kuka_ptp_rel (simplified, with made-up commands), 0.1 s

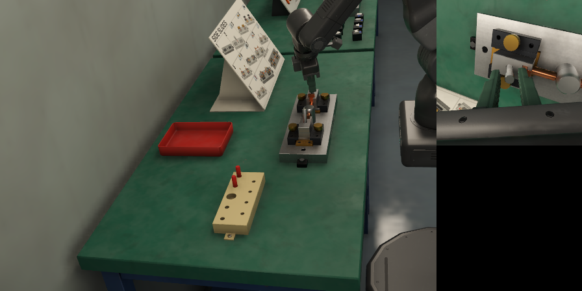R joints -12 26 113 -24 49 15, 426 -53 115, -1 -31 -95, -25 92 -30, 24. Torso joints 472. Base. Camera 226 1449 830, 29 -81 -51, -96 -24 -15

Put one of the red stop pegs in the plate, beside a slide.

PTP_REL {A1 -0.63, A2 -0.88, A3 -0.66, A4 0.62, A5 1.59, A6 -0.27}
